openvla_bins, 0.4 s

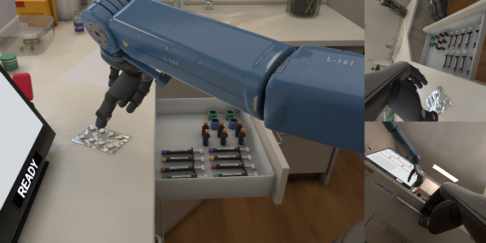R 270 1 1038, -80 57 17, -56 -63 -55, 0, tips 22 57 177, 31 79 179, 5 76 177, -18 76 173, -39 76 155. L -147 -22 775, -45 71 54, -40 38 -84, 84, tips 21 -14 177, 30 -119 178, 6 -119 178, -18 -120 173, -39 -123 155. Camera 636, 1 -84 -55

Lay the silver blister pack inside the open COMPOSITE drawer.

150 128 130 128 128 128 0 128 128 128 128 128 128 128 128 128 128 128 128 128 128 128 128 128 128 128 128 128 158 128 128 128 128 128 128 128 128 128 128 128 128 128 128 128
